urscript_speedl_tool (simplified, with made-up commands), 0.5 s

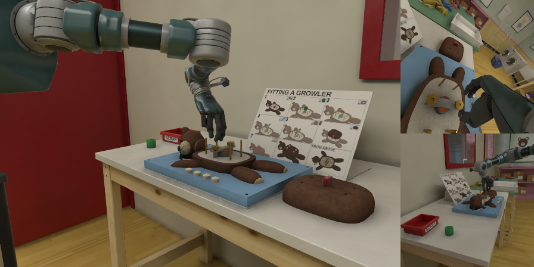R 43 206 964, 0 100 -1, 40 -1 -92, 35, tips 15 22 124, 23 72 125, 6 72 126, -10 40 66, -21 39 60. Base. Camera 308, 0 20 98, 100 2 0

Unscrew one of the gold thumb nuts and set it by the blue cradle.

speedl(in_tool([0.001, -0.002, 0.056, 0.00, 0.00, 0.00]), a=5)
rq_move(163)
set_thumb([0.000, 0.000, 0.000])
set_index([0.000, 0.000, 0.000])
set_middle([0.000, 0.000, 0.000])
set_ring([0.000, 0.000, 0.000])
set_little([0.000, 0.000, 0.000])
set_base([0.000, 0.000, 0.000])
